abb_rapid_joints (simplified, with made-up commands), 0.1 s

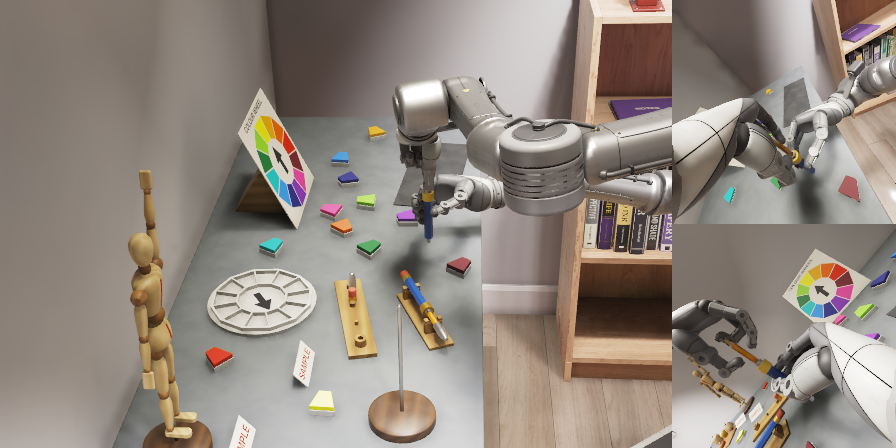R joints 5 -1 -20 102 43 -19 49, 637 18 103, 32 95 3, 95 -32 4, 8, tips 16 37 134, 25 61 136, 7 61 135, -10 60 131. L joints 76 48 -77 103 90 -43 -4, 639 25 166, -4 -5 -100, -30 95 -4, 10, tips 17 -32 122, 18 -69 124, 7 -48 75, -11 -43 68. Torso joints 762. Base. Camera 400 1544 1025, 22 -82 -52, -97 -23 -5
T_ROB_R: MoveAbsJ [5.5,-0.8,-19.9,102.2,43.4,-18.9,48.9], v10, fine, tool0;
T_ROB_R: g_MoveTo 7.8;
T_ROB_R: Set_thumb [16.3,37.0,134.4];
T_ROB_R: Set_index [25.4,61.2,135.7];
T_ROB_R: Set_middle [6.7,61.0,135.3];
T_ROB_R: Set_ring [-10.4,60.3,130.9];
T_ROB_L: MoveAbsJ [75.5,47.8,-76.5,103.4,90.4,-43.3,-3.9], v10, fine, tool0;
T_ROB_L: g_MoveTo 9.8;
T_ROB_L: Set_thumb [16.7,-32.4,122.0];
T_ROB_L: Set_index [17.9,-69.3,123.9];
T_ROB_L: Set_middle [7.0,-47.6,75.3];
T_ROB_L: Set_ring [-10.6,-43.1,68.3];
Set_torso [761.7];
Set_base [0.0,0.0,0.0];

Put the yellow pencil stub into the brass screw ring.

T_ROB_R: g_MoveTo 0.0;
T_ROB_R: Set_thumb [13.3,62.0,124.4];
T_ROB_R: Set_index [22.4,45.2,129.7];
T_ROB_R: Set_middle [6.8,55.7,133.3];
T_ROB_R: Set_ring [-10.6,56.9,129.8];
T_ROB_L: MoveAbsJ [75.9,48.0,-76.2,103.5,90.8,-43.6,-3.9], v20, fine, tool0;
T_ROB_L: g_MoveTo 10.1;
T_ROB_L: Set_thumb [16.8,-32.3,122.0];
T_ROB_L: Set_index [18.0,-69.1,123.8];
T_ROB_L: Set_middle [6.9,-47.1,79.2];
T_ROB_L: Set_ring [-10.6,-43.2,70.8];
